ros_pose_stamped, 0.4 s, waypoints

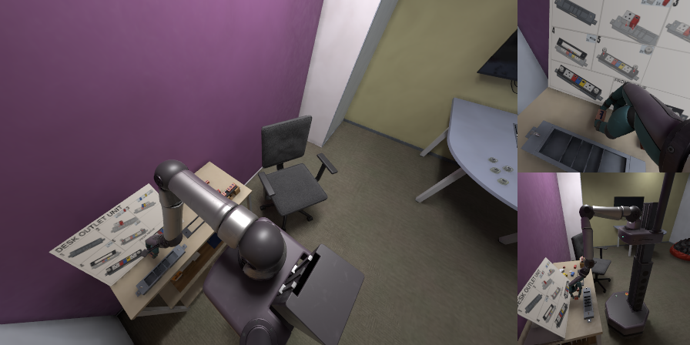R 527 289 840, -3 53 -85, 100 5 0, 10, tips 16 28 124, 15 62 125, 7 44 64, -10 41 57, -22 41 51. Base. Camera -9 98 1776, 39 -46 -80, -77 -64 0
pose: {position: {x: 0.5266, y: 0.2892, z: 0.8405}, orientation: {x: -0.662, y: -0.697, z: -0.189, w: 0.200}}
gripper: {position: 0.0097}
thumb: {thumb_x: 0.0155, thumb_y: 0.0285, thumb_z: 0.1242}
index: {index_x: 0.0153, index_y: 0.0622, index_z: 0.1254}
middle: {middle_x: 0.0069, middle_y: 0.0441, middle_z: 0.0635}
ring: {ring_x: -0.0096, ring_y: 0.0411, ring_z: 0.0568}
little: {little_x: -0.0216, little_y: 0.0409, little_z: 0.0514}
base: {forward: 0.0000, left: 0.0000, turn_left: 0.000}

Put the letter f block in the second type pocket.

pose: {position: {x: 0.5226, y: 0.2269, z: 0.9080}, orientation: {x: -0.662, y: -0.697, z: -0.188, w: 0.201}}
gripper: {position: 0.0000}
thumb: {thumb_x: 0.0164, thumb_y: 0.0428, thumb_z: 0.1205}
index: {index_x: 0.0173, index_y: 0.0490, index_z: 0.1213}
middle: {middle_x: 0.0069, middle_y: 0.0451, middle_z: 0.0624}
ring: {ring_x: -0.0106, ring_y: 0.0421, ring_z: 0.0560}
little: {little_x: -0.0213, little_y: 0.0410, little_z: 0.0510}
